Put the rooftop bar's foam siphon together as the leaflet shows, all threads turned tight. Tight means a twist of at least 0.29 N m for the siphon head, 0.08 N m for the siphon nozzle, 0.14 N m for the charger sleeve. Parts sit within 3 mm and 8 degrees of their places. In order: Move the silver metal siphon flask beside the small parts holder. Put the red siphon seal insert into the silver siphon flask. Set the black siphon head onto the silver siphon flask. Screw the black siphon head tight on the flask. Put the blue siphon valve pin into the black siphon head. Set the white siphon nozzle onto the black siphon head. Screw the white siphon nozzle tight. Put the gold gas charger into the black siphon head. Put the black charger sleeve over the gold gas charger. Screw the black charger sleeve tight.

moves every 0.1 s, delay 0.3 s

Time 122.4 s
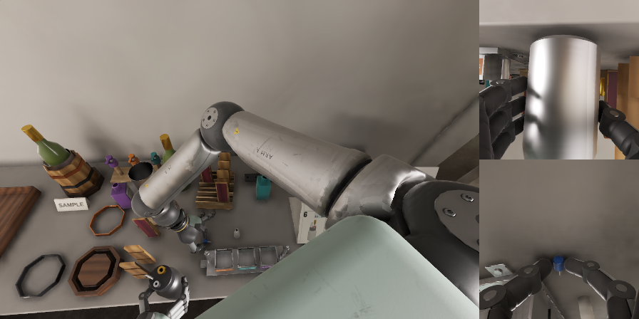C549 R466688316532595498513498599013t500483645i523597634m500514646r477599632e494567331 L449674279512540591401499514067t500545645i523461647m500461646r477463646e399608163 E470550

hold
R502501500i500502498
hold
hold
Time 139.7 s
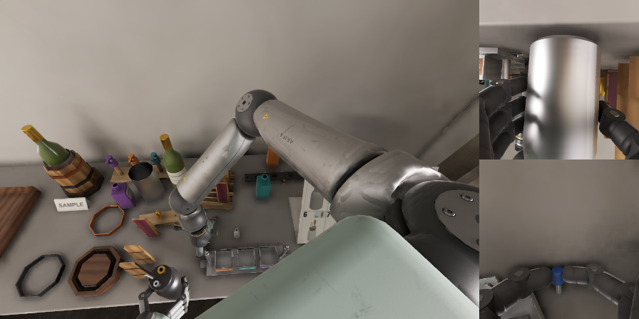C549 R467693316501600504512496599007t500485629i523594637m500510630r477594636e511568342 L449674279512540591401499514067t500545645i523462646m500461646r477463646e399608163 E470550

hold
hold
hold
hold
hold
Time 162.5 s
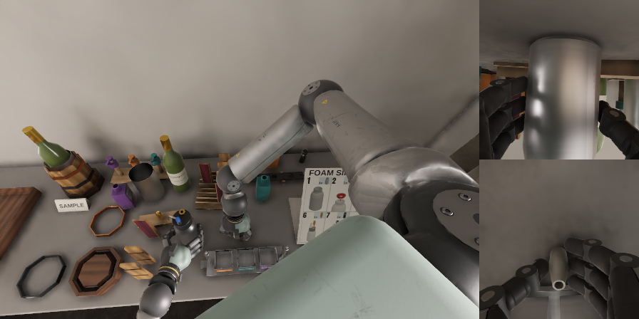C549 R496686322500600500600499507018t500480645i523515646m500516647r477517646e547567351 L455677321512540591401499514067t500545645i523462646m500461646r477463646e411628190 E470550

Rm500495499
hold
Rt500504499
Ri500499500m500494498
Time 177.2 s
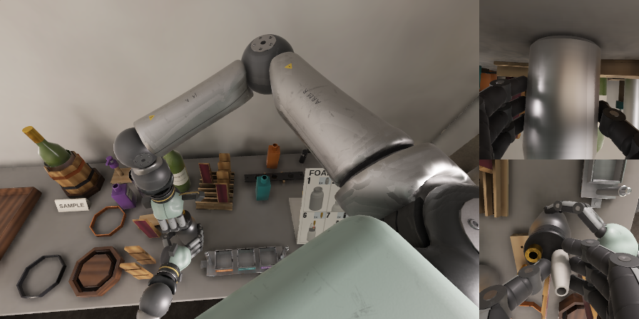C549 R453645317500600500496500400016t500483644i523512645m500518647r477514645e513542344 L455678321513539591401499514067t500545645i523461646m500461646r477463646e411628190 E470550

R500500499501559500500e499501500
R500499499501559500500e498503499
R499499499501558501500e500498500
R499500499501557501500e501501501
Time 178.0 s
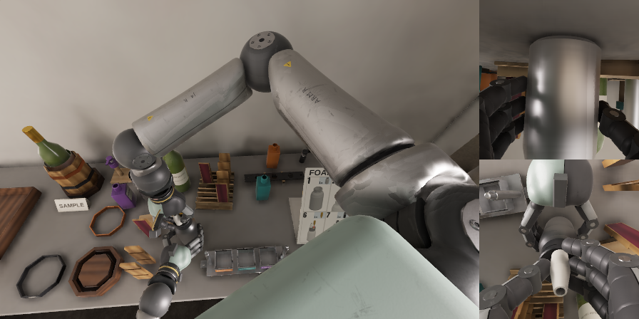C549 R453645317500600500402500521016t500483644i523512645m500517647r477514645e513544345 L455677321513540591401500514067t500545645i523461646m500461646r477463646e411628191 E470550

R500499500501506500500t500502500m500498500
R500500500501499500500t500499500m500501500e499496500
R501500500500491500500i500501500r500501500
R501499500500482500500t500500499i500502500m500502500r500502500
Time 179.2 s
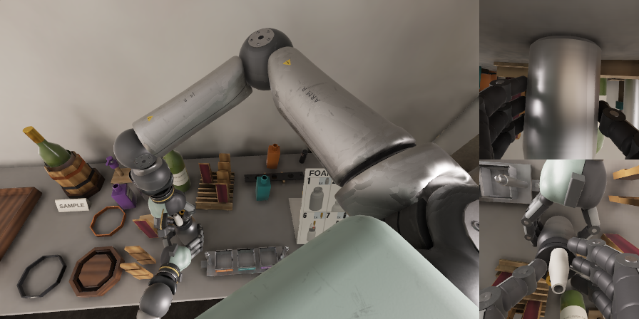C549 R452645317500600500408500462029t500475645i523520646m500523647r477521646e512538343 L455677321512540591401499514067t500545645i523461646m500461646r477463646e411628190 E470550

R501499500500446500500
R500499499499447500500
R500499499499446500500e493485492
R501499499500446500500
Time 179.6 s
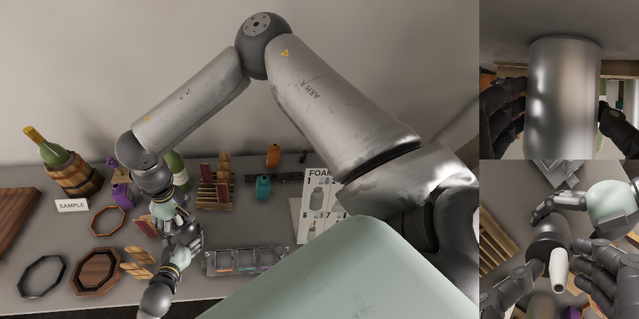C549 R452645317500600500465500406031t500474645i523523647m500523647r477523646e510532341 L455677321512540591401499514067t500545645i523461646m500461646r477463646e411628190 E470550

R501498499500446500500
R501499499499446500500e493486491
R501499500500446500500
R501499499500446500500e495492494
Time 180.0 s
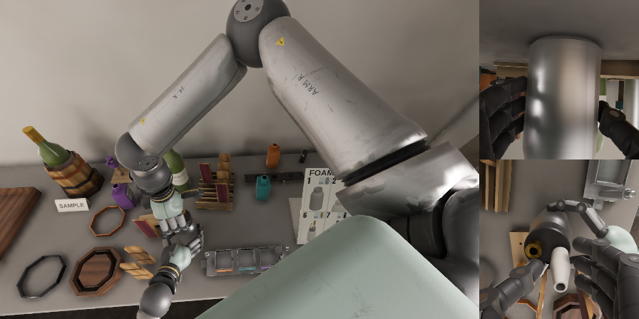C549 R452645317500600500544500410031t500474645i523523647m500523647r477524646e507525338 L455677321512540591401499514067t500545645i523461646m500461646r477463646e411628191 E470550

R501499499499446500500e497498497
R501499499499447500500e500502501
R501499499500446500500
R501499499500446500500e500501500
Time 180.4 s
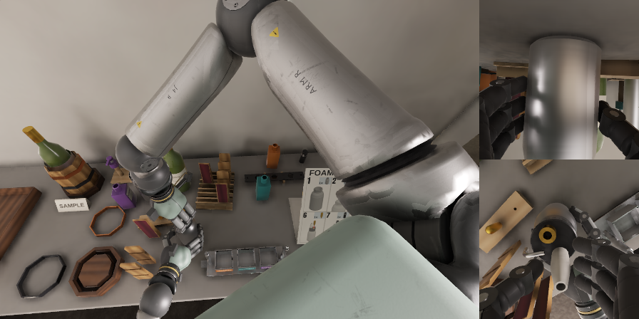C549 R452645317500600500596500471031t500474645i523523647m500523647r477524646e505521335 L455677321512540591401499514067t500545645i523461646m500461646r477463646e411628191 E470550

R501499499500445500500
R501499499499446500500e501502501
R501499499499447500500e501502502
R502499500499446500500e501503502
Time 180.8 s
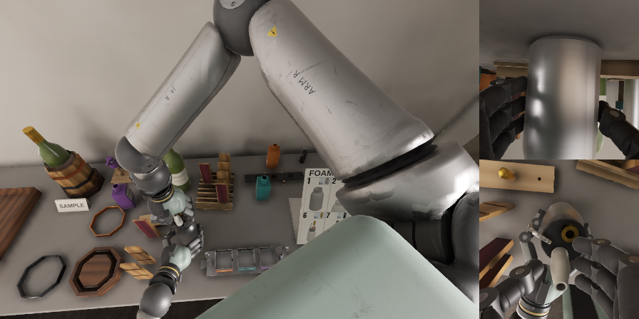C549 R452644317500600500586500550031t500474645i523523647m500523647r477524646e505520334 L455677321512540591401499514067t500545645i523461646m500461646r477463646e411628191 E470550

R502499500500446500500
R501499499500448500500t500501500i500498500m500497499r500499500
R501499499500454500500t500505500i500495500m500494499r500496500
R502499499499463500500t500508500m500495500
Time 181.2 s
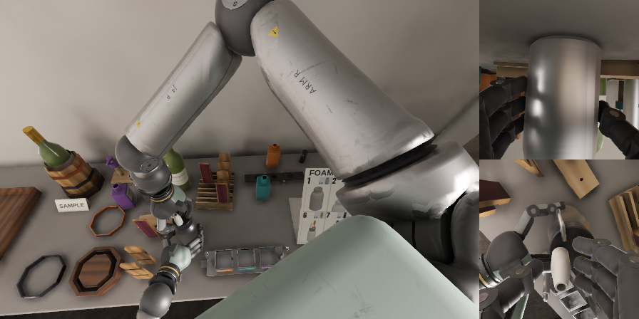C549 R452644317500600500523500597031t500474645i523523647m500523647r477524646e505520334 L455677321512540591401499514067t500545645i523461646m500461646r477463646e411628191 E470550

R502499499499477500500t500504500i500495500m500496500r500496500
R502499500500488500500t500504500i500495500m500496500r500496500
R501499500t500504500m500499500r500496500
R501499499500499500500m500501500r500496500
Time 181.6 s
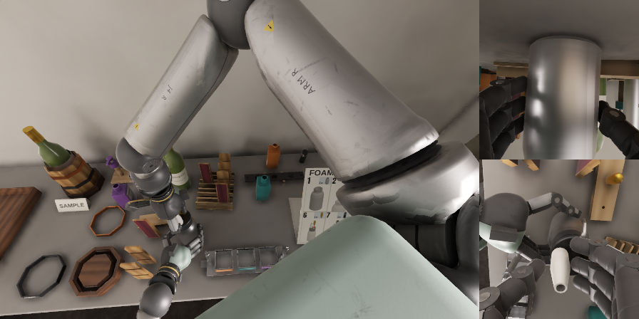C549 R453644317500600500461500592022t500479645i523519647m500519647r477520646e503516331 L455677321512540591401499514067t500545645i523461646m500461646r477463646e411628191 E470550

Rt500501500i500500499m500498500r500500499
Rt500503498i500499499m500496499r500500499
R501500500500501500500t500506497i500497499m500493498r500498499
R501500500500505500500t500513495i500494498m500490497r500495499
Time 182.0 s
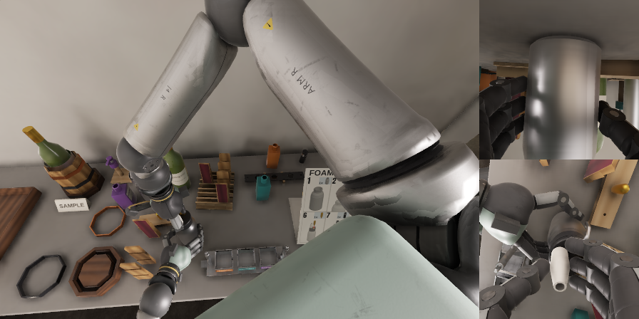C549 R453644317500600500455500589019t500482645i523515647m500519647r477516646e502516331 L455677321512540591401499514067t500545645i523461646m500461646r477463646e411628191 E470550

R501499500500511501500t500518491i500491496m500487495r500491497
R501499500501521501500t500518492i500492497
R500499500501531500500t500518492i500493498m500485495r500493498
R500499500500543500500t500515494i500497500r500497500
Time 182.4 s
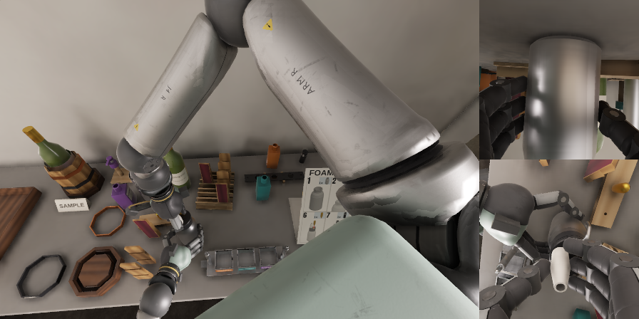C549 R453644317500600500460500592016t500484644i523511645m500518647r477514645e503517332 L455677321512540591401499514067t500545645i523461646m500461646r477463646e411628191 E470550

R500499501500551501500t500513494m500483494
R500500501500554501500t500511496m500485496r500500501
R501500500500555500500t500508497i500502501m500487496r500502501e505514508
R501500500500556500500t500506498i500503502m500488497r500503501
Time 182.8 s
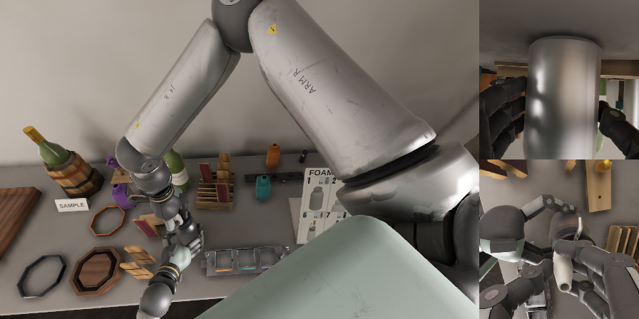C549 R452644317500600500512500599015t500487643i523504643m500520647r477507643e506522336 L455677321513540591401499514067t500545645i523461646m500461646r477463646e411628191 E470550

R500500500501555500500t500505498i500504502m500489497r500504501
R501500501501555500500t500503499i500504501m500490497r500504501
R501500501500555500500t500502499i500503501m500491497r500504501
R501500500500555501500i500503501m500492498
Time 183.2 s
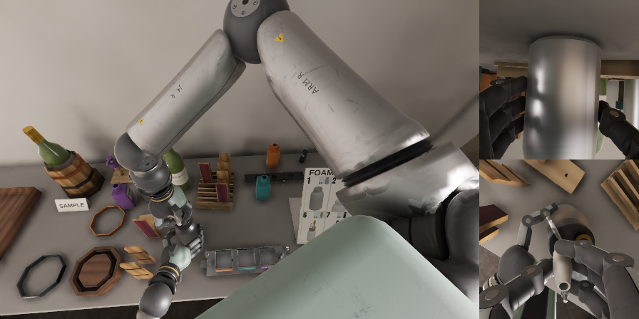C549 R452644317500600500582500557015t500486644i523506644m500519647r477508644e508528339 L455677321512540591401499514067t500545645i523461646m500461646r477463646e411628191 E470550

R501500500501556501500m500491497e504513505
R501499500501555500500t500505498i500501500m500490497r500500501
R500500499500555500500t500506498i500499500r500499500
R500500499500555501500
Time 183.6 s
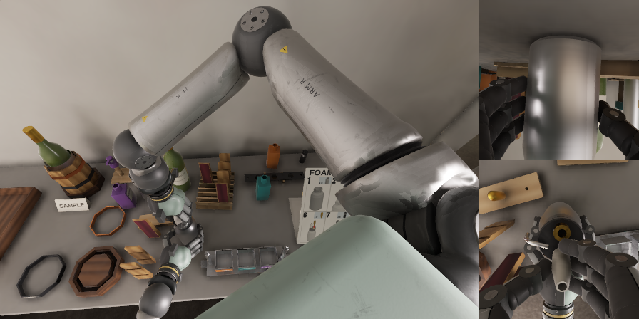C549 R452644317500600500597500478016t500484644i523510645m500518647r477512645e511534342 L455677321512540591401499514067t500545645i523461646m500461646r477463646e411628191 E470550

R501499499501555501500m500489497e503513503
R501500499500555500500
R500500499500555501500t500505499m500490497e500505500
R500500499501555501500m500491497e500500500
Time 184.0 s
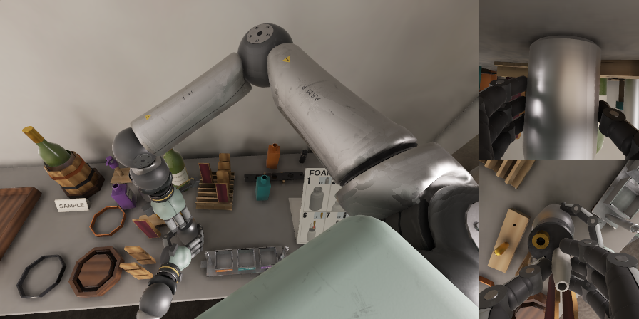C549 R452644318500600500548500412016t500485644i523509645m500518647r477512645e513541344 L455677321513540591401499514067t500545645i523461646m500461646r477463646e411628191 E470550

R500499499501555500500t500504499e499501500
R501500499500556500500i500501500m500492498r500501500e500499500
R500500499500556501500t500503499m500493498
R500499499500556501500t500502499i500502500e499498499
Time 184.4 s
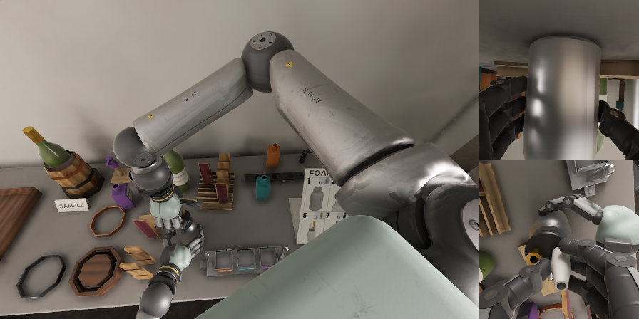C549 R452644318500600500468500405016t500484644i523509645m500518647r477512645e513542345 L455677321513539591401499514067t500545645i523461646m500461646r477463646e411628191 E470550

R501500499500556500500r500501501
R501500498501556500500t500504499e498498499
R501500497500554500500t500506498i500499500m500493498r500499500e500497500
R501499498500546501500t500507498
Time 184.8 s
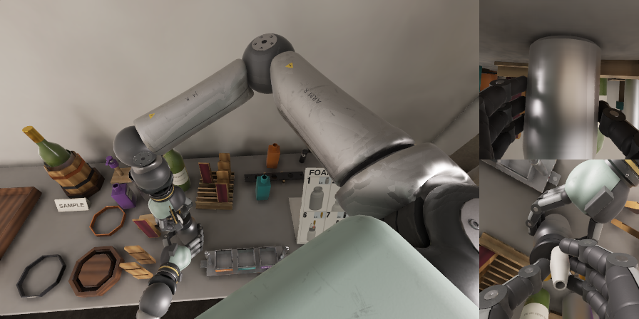C549 R452644318500600500408500461016t500483645i523510645m500517647r477513645e514543345 L455677321513540591401499514067t500545645i523461646m500461646r477463646e411628191 E470550

R501500498500537501500
R500500498500525500500
R500500499500515500500t500504498m500495498
Rt500501499m500498499
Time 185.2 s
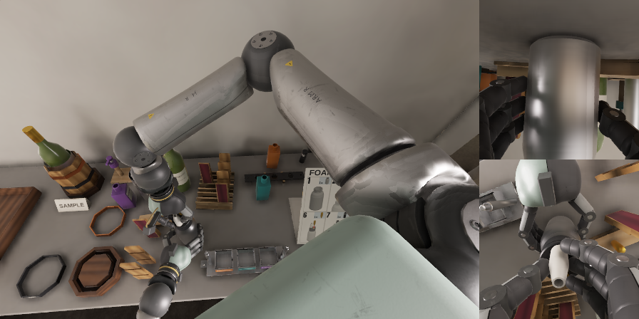C549 R453644317500600500406500534015t500483645i523510645m500516647r477512646e515544345 L455677321513539591401499514067t500545645i523461646m500461646r477463646e411628191 E470550

R500500499500499500500t500499500i500501500m500501500r500501500
R500500499500491500500e498495499
R500500499500482500500t500499500i500502500m500501500r500502500
R501499499500469500500t500499500i500502500m500501500r500502500
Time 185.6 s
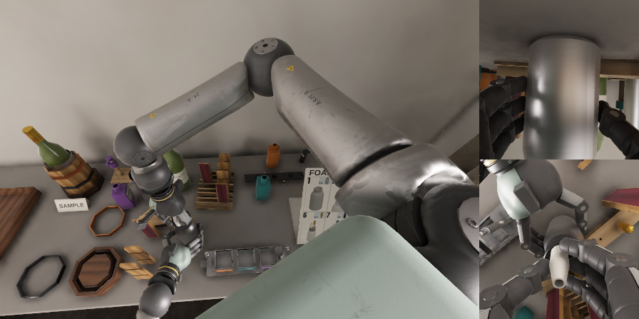C549 R453644317500600500414500551016t500482645i523510645m500517647r477512645e514545345 L455677321513539591401500514067t500545645i523461646m500461646r477463646e411628190 E470550

R501499499500457500500t500497500i500504500m500503500r500504500
R501499500500450500500t500493500i500510501m500506500r500508501e495487496
R501499500500446500500t500492500i500510501r500508501
R501499501500444500500t500495500i500509501r500507501e495484495
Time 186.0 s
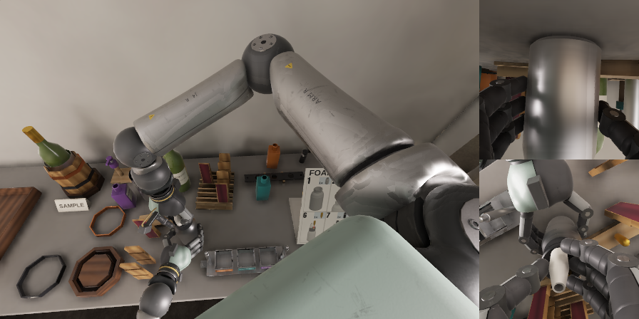C549 R453644317500600500402500518020t500481645i523511645m500518647r477514645e514542345 L455677321513540591401499514067t500545645i523461646m500461646r477463646e411628190 E470550

R501499501500443500500t500498500
R500499500500444500500
R500499500500444499500t500501500e492486493
R501499500500445499500
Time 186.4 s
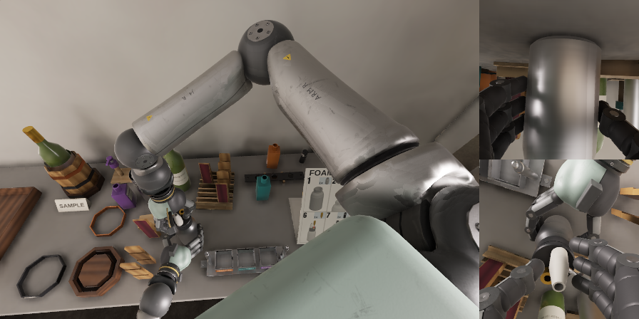C549 R453644317500600500420500440032t500474645i523522646m500524647r477522646e512535343 L455677321512540591401499514067t500545645i523461646m500461646r477463646e411628191 E470550

R500499500499444500500e494485493
R500499499499443500500
R500499499500444500500
R501499499500445500500e492485490
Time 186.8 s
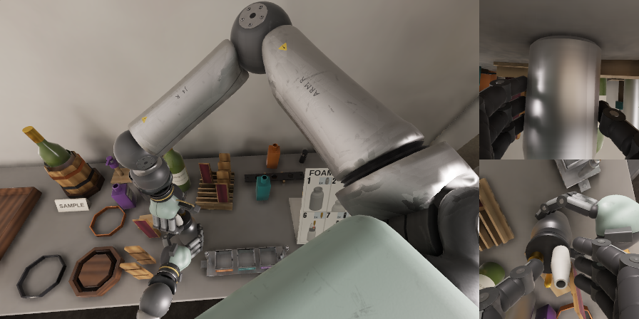C549 R452645318500600500492500400031t500474645i523523646m500524647r477523647e509528340 L455677321512540591401499514067t500545645i523461646m500461646r477463646e411628191 E470550

R501499499500445500500
R500499499500444500500e495493494
R500499498499444500500
R501499499499444500500e500501500
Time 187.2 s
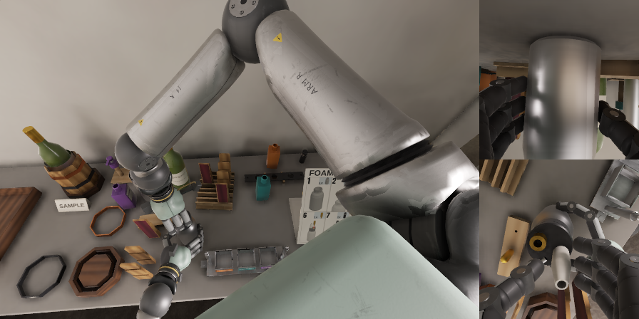C549 R452644317500600500570500429031t500475645i523523646m500524647r477523647e505522336 L455677321512540591401499514067t500545645i523461646m500461646r477463646e411628191 E470550

R501499499500444500500
R502500499500445500500e499502500
R502499499500444500500e500502501
R502499499500444500500e502501502
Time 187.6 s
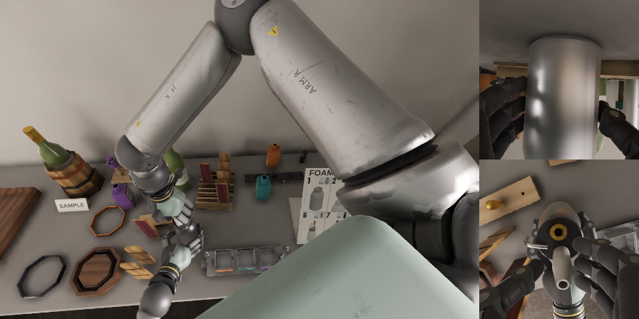C549 R452644317500600500600500506031t500475645i523523646m500524647r477523647e505520334 L455677321512540591401499514067t500545645i523461646m500461646r477463646e411628191 E470550

R502499499500444500500e499499499
R502499498499444500500e499500499
R502499499500445500500t500502500i500499500m500497500r500498500
R502499500500453500500t500505500i500495500m500494500r500495500
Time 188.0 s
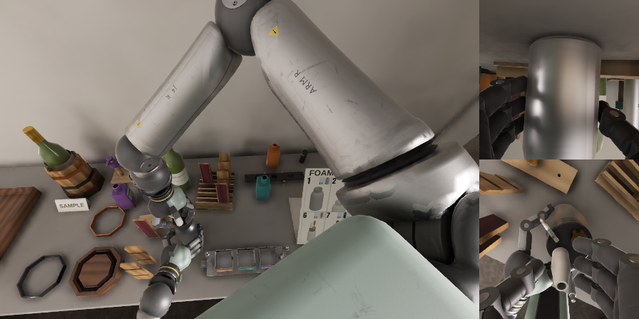C549 R452644317500600500562500578031t500475645i523523646m500524647r477523647e505521335 L455677321512540591401499514067t500545645i523461646m500461646r477463646e411628191 E470550

R501499499500462500500t500505500
R501499499500477500500t500505500i500495500m500494500r500495500
R502500500500488500500t500505500i500495500m500494500r500495500
Rt500505500i500495500m500499499r500495500
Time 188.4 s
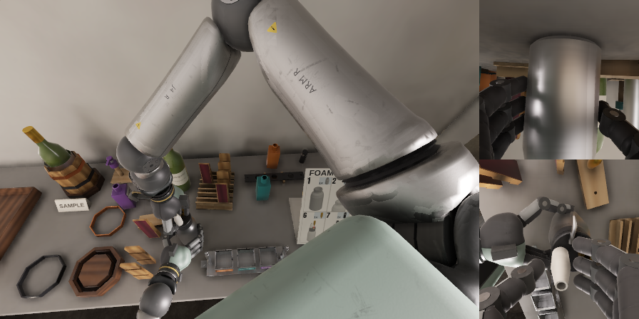C549 R452644317500600500491500600026t500477645i523521646m500521647r477521647e503517332 L455677321512540591401499514067t500545645i523461646m500461646r477463646e411628191 E470550

R501499499500499500500t500505500i500495500m500500499r500495500
Rt500501500i500495500r500495500
Rt500499500i500495500r500495500
R501499500500501500500i500495500r500495500
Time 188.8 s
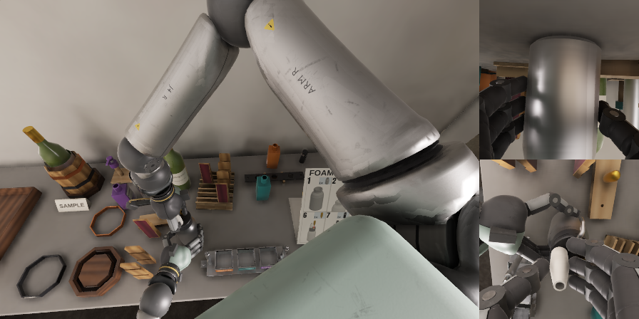C549 R452644317500600500475500597018t500482645i523515647m500518647r477515647e503517331 L455677321512540591401499514067t500545645i523461646m500461646r477463646e411628191 E470550

R501499500500504500500i500495500r500495500
R501500499500509500500i500495500r500495500
R501500499500519500500i500495500r500495500
R501499499500529500500t500509496i500497498m500496498r500497498
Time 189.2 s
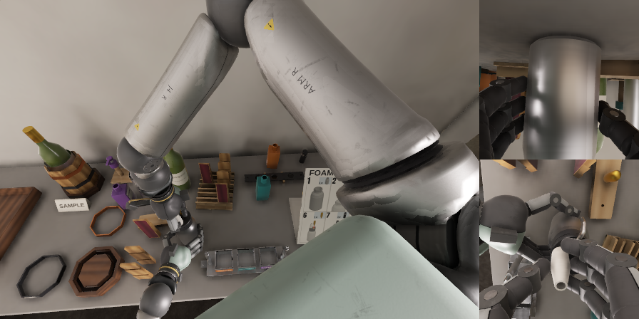C549 R452644317500600500476500597019t500482645i523510647m500519647r477510647e503517332 L455677321512540591401499514067t500545645i523461646m500461646r477463646e411628191 E470550

R501500498500542500500t500518492i500494496m500491497r500494496
R500500498500552500500t500520491i500493496m500489497r500493496
R499499499501557500500m500487496r500494497
R499499500501559500500t500516492i500496498m500483494r500495498
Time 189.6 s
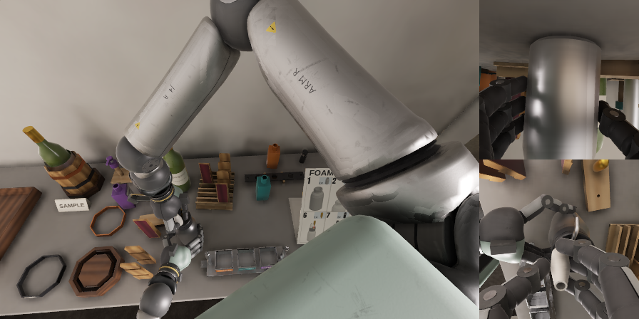C549 R452644317500600500511500599017t500484644i523505646m500519646r477504646e505520334 L455677321512540591401499514067t500545645i523461646m500461646r477463646e411628191 E470550

R499500501501559500500t500515493
R500499501500558501500t500516493i500497499m500480493e504514506
R500499501500558501500
R500500502501559500500r500499500
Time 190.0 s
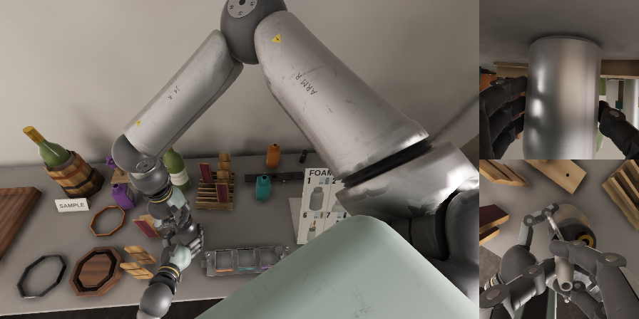C549 R451644317500600500583500556015t500488643i523498642m500521647r477498642e507528339 L455677321512540591401499514067t500545645i523461646m500461646r477463646e411628191 E470550

R500499502501558500500m500479493r500498500
R501499501500558501500
R502500501501558501500
R503500501501558500500i500499500m500477492e506513505
